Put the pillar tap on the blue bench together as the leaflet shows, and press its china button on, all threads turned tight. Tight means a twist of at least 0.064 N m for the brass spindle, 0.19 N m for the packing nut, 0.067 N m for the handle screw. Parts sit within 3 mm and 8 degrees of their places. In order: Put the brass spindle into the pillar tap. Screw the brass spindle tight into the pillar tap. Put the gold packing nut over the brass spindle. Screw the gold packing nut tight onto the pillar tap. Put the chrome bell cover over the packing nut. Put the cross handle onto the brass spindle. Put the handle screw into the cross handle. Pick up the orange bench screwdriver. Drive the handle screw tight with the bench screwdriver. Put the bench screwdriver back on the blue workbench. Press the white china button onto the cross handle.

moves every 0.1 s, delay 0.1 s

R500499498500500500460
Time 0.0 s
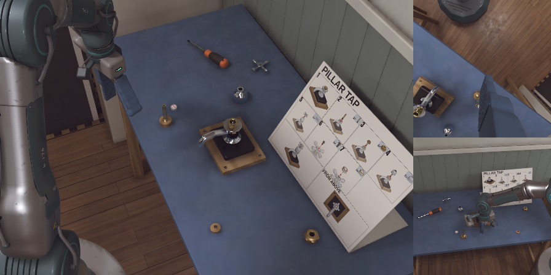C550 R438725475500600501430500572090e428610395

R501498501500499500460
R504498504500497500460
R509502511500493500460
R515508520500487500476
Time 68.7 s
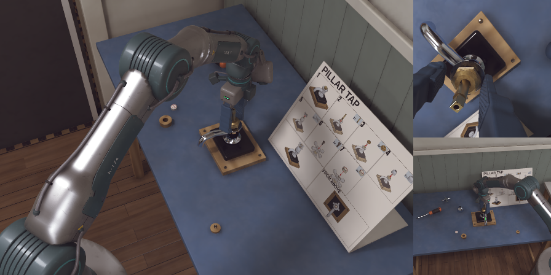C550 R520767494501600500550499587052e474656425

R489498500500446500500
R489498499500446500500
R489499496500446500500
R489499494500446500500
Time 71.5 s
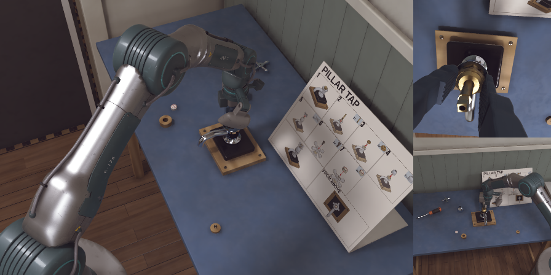C550 R518767484501600501518500402036e472648420

R498498497500516500500
R496499497500528500500
R495499498500538500500
R494499499500547501500
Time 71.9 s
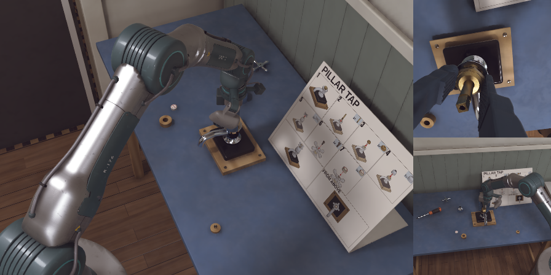C550 R516767484501600501486501401036e472647420

R493499501500553501500
R494499502500555500500
R495499503501556500500
R496499504501556500500
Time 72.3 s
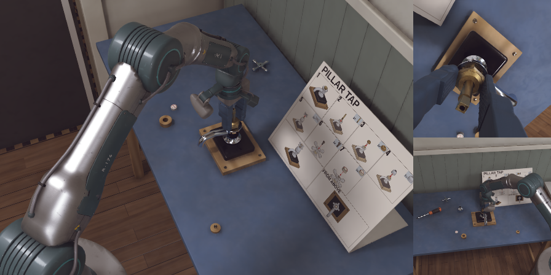C550 R514767486501600500421501439036e470647421

R498499504501556500500
R500499505501556500500
R501499504501556500500
R503499504501557500500
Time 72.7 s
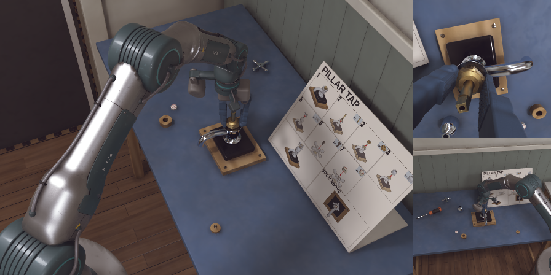C550 R513768490501600500402501518036e470649423

R504499503501557500500
R505499502500556500500
R506499501500556500500
R507499499500557500500
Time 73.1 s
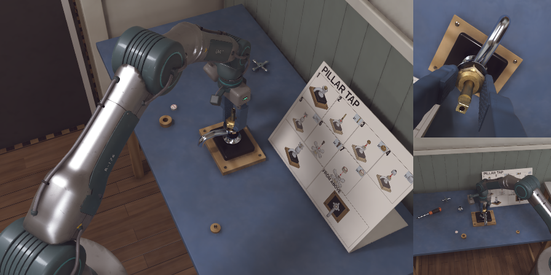C550 R515768493501600501447500585036e471652424

R508499498500557500500
R508499496500556500500
R507499494500556500500
R506499493500556500500
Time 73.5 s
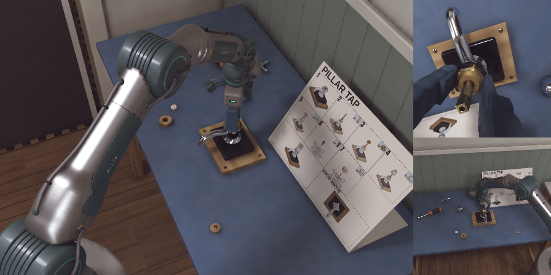C550 R519768493501600501529499596036e473654424

R505499492500556500500
R504499490500556500500
R503499490500556500500
R501499489499556500500
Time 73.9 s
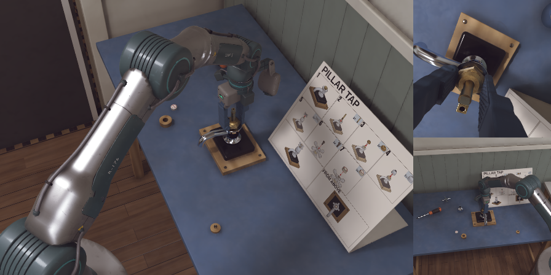C550 R522768491501600501591499542036e474654423

R500499489499554500500
R499498491500543500500
R499498493500528500500
R499498496499514501500
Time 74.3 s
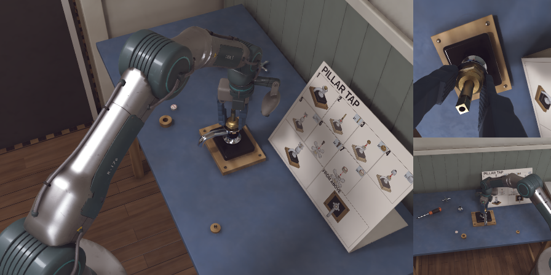C550 R522768487501600501596499474036e474652422

R499498497
R499498498500501500500
hold
hold
R500498498500500500516
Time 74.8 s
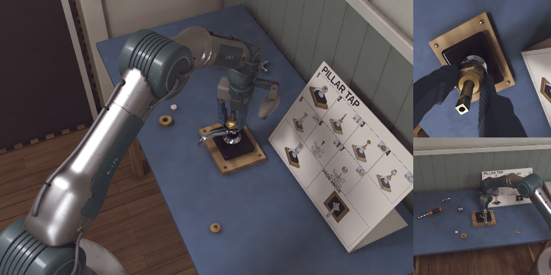C550 R522768487501600500594499466036e474651421

hold
hold
hold
R500499499
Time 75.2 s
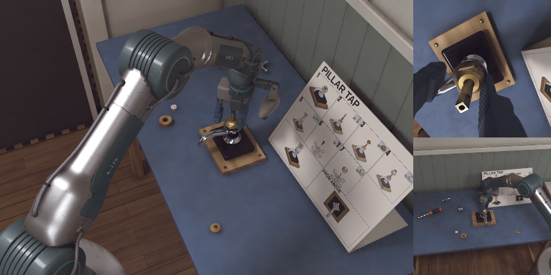C550 R522768487501600500594499466052e474651421

R502499498500498500500
R505499498500496500500
R505498500500488500500
R503499503500478500500
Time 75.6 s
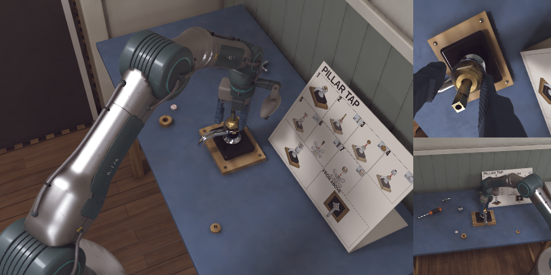C550 R523768487501600500595499469052e475652421

R500499505500468500500
R499499507500459500500
R497498509500452500500
R495498510500448500500
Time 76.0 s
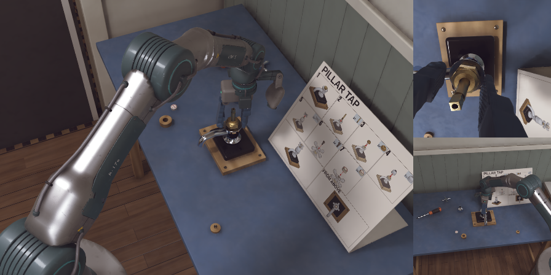C550 R523768489501600500599499515052e475654423

R493499508500446500500
R492499506501445500500
R490499504501445500500
R489498503500446500500
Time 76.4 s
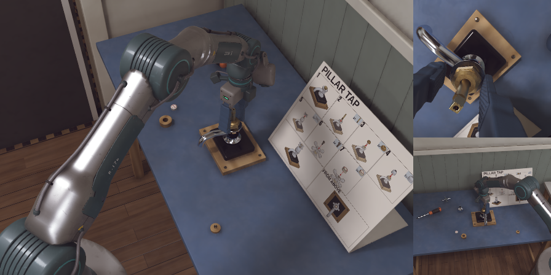C550 R521768493501600500557499582052e474656425

R488498501500446500500
R488499498500445500500
R489499495500445500500
R490498494500446501500
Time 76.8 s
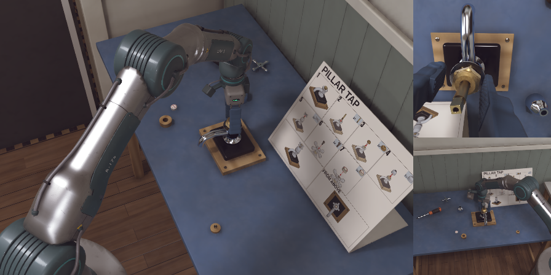C550 R516768494501600500478500598052e471654425

R491498491500446501500
R492499489500445500500
R494498488500445500500
R497498488500446500500
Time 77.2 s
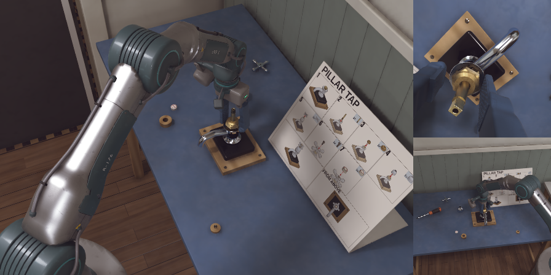C550 R512768491501600501413501550052e469650424

R500498488500446500500
R502499488499446500500
R505499490499451500500
R507499493499460500500
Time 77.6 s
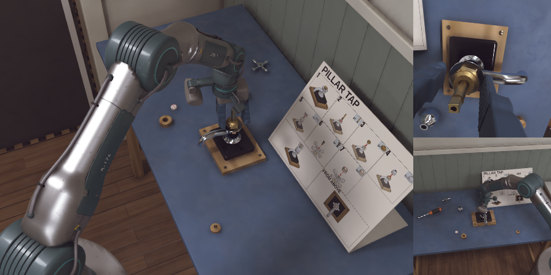C550 R511768487501600501405501470052e469647422

R506498497500475500500
hold
hold
hold
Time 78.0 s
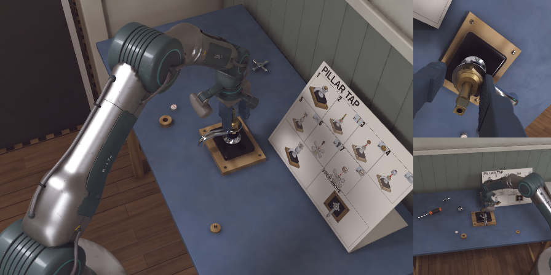C550 R514768485501600501424501435052e470647421

hold
R500499498500500500460
R500499499500500500460
R500499499500500500460
R500499499500500500460
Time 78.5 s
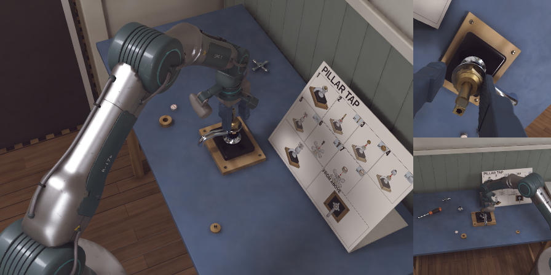C550 R514768485501600501424501436049e470647421

R499499498500500500490
R499499498500500500490
R499499498500501500490
R498499499500507500500
R498499500500515500500
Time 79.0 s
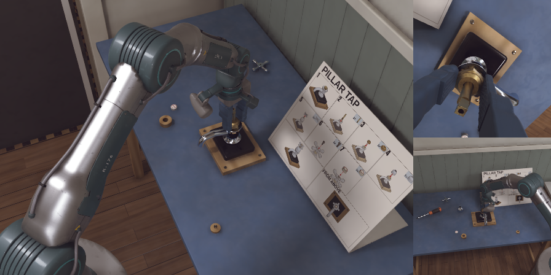C550 R514768486501600501423501436036e470647421

R497499502500527501500
R497499503500538500500
R498499505500546500500
R499499506501551500500
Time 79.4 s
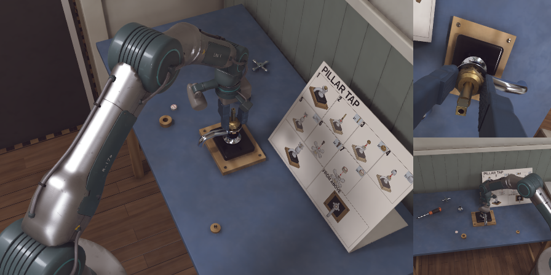C550 R513768487501600500405501470036e470648422

R501499506501554500500
R503499506501555500500
R505499505501555500500
R506499504501554500500
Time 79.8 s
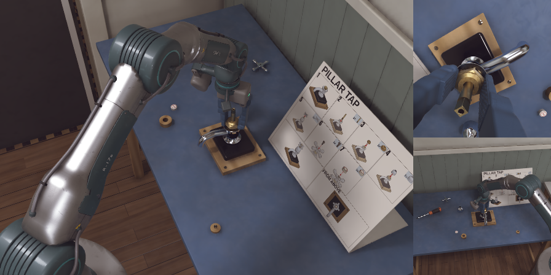C550 R513768491501600500412501547036e470650424

R508499502501554500500
R509499501500555500500
R509499499500555499500
R509499497500554499500
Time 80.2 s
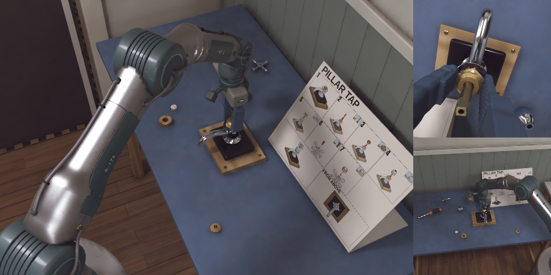C550 R516768493500600500475500597036e472653425

R509499495500554499500
R509499493500554499500
R507499493500542499500
R504499493500527499500
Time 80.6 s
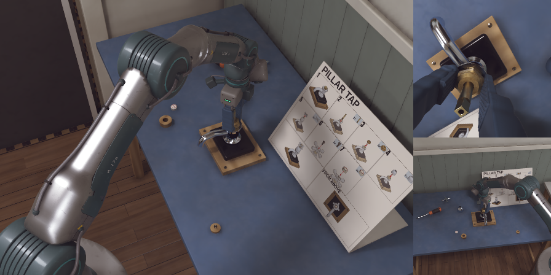C550 R519768493500600501554499584036e473655424

R503499494500520500500
R502499494499518500500
R502499494499518500500
R502499493499518500500
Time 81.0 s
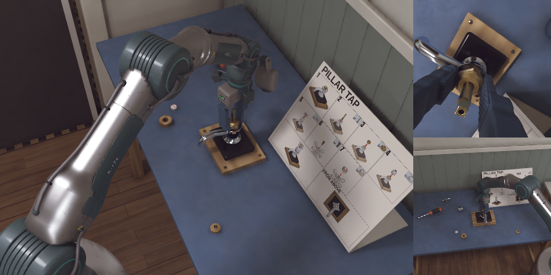C550 R521768492501600501580499560036e474654424

R502499493499518500500
R502499493499518500500
R501499493499518500500
R501499493499517500500
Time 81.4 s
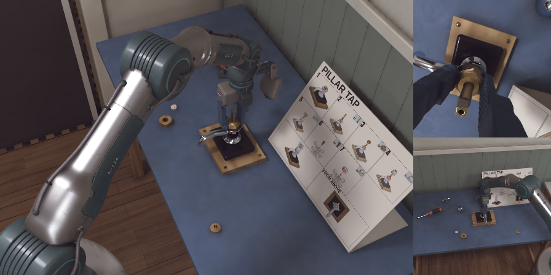C550 R521768491501600501593499536036e474654423

R500499494499512500500
hold
hold
R500498498500500500500
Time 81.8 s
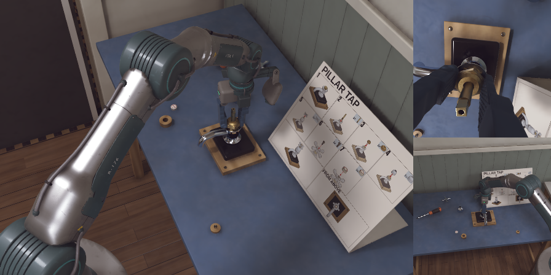C550 R522768490501600501598499520036e474653423

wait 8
R500499499500500500531
hold
hold
hold
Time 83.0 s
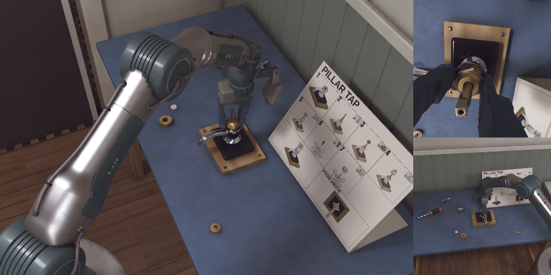C550 R522768490501600501598499520050e474654423

hold
hold
R500496498
R501493497
R502489497
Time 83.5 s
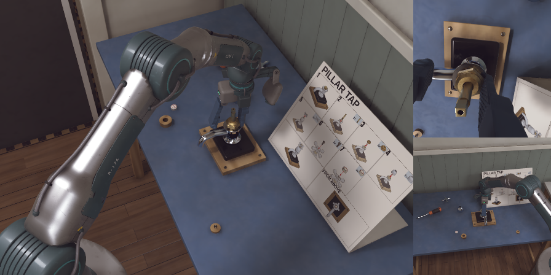C550 R522768490501600501598499520067e474654423

R504484499
R503483508
R500488520499499500500
R492495531499498500500
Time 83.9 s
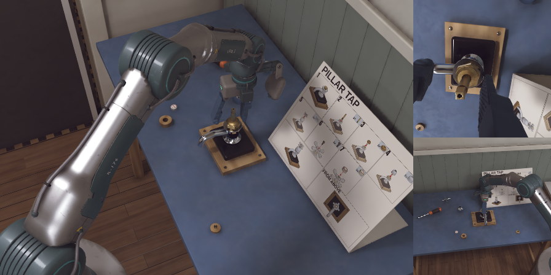C550 R523762491501600501598499520067e474652422

R483497539500496500500
R472497538500495500500
R460499531500495500500
R451502520501495500500
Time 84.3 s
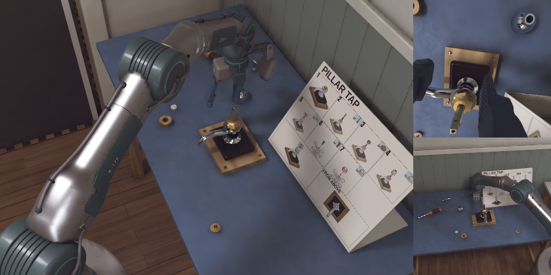C550 R517761507501600499597500525067e471663430

R447504507501494500500
R447506494501494500500
R450509481500494501500
R457510471500495501500
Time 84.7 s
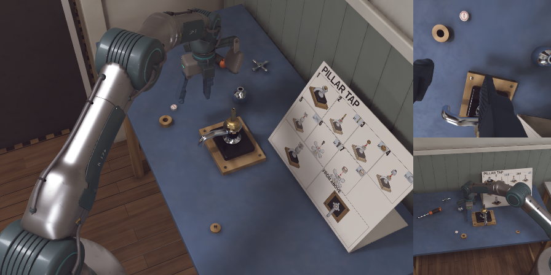C550 R494763512501600500594499533067e459657433

R468510465500496501500
R478508464500497501500
R487506470500497501500
R494504478
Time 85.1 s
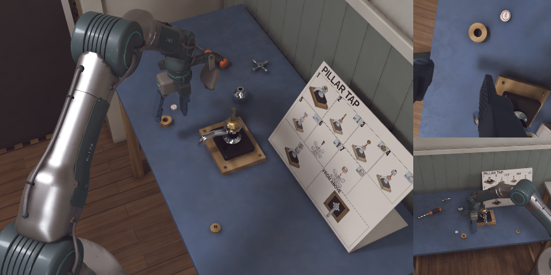C550 R479768499500600500592499539067e453645429

R498502487
R499500493
R499499496
hold
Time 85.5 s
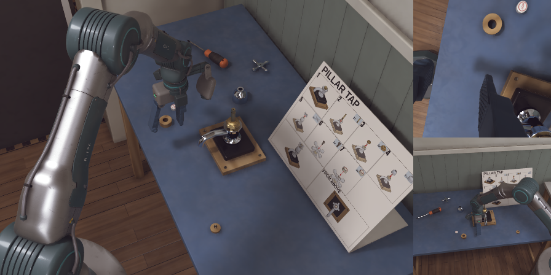C550 R478770493500600500591500541067e452642427

hold
hold
B503504496
B508512490
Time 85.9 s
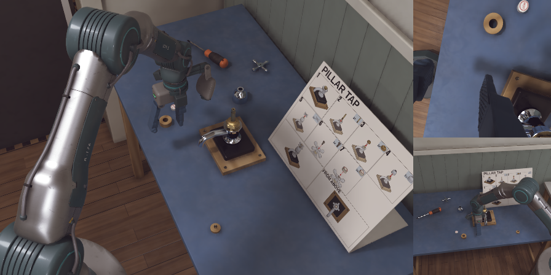C550 R478770493500600500591500540067e452642426

B515521483
B522529476
B527536469
B532542463
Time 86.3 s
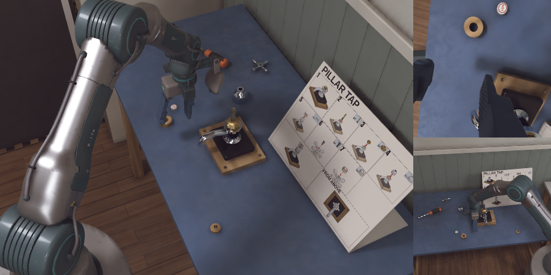C550 R485770501500600500594500535067e455642435

B536547459
B539551457
B540553455
B540553455
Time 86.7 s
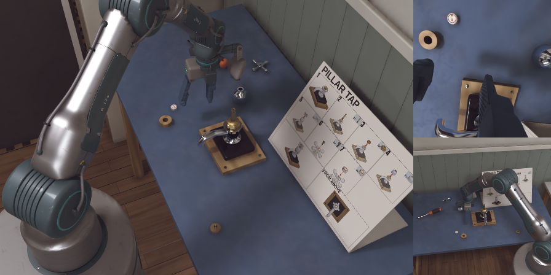C550 R502770518500600500597500523067e463642455

B539552456
B537549458
B534545461
B530539466
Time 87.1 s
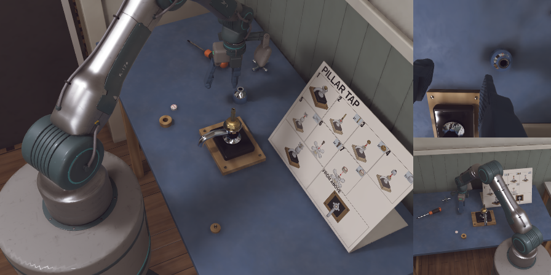C550 R521770533500600500600500510067e475642475

B524532473
B518524480
B511516487
B505507494
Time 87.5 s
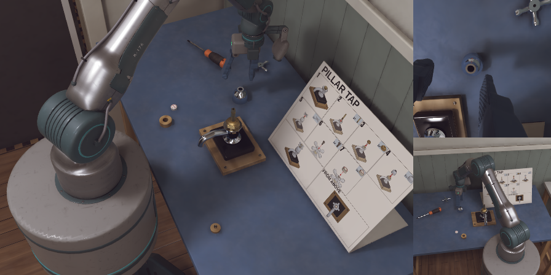C550 R533770540500600500600500502067e484641488

hold
hold
hold
hold
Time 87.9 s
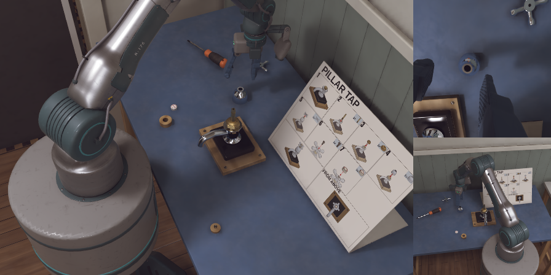C550 R534770540500600500600500502067e485641489

R499497500500499500500
R499497499500497500500
R498507499500493500500
R498518500500489500500
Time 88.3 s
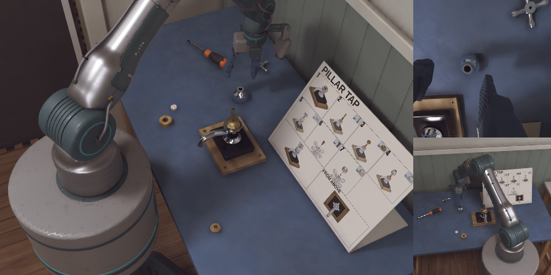C550 R534770541500600500600500505067e485641489

R498522500500489500500
R499518500500491500500
R499512499501494500500
R499506499501497499500
